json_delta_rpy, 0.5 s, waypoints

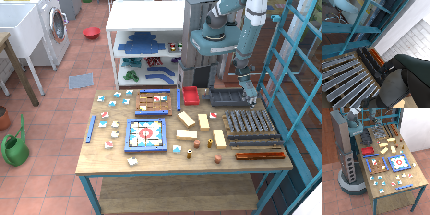R 436 61 149, 0 4 -100, 100 6 0, 38, tips 15 10 124, 15 84 126, 6 43 74. Base. Camera 1234 -684 1067, -69 21 -70, 29 96 0

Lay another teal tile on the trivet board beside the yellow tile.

{"arm": {"position": {"x": -43.8, "y": -106.8, "z": -36.7}, "rotation": {"roll": 1.0, "pitch": 0.4, "yaw": -19.5}, "thumb": {"thumb_x": 0.0, "thumb_y": 0.1, "thumb_z": 0.0}, "index": {"index_x": 0.0, "index_y": 0.2, "index_z": 0.0}, "middle": {"middle_x": 0.0, "middle_y": 0.0, "middle_z": 0.1}}}
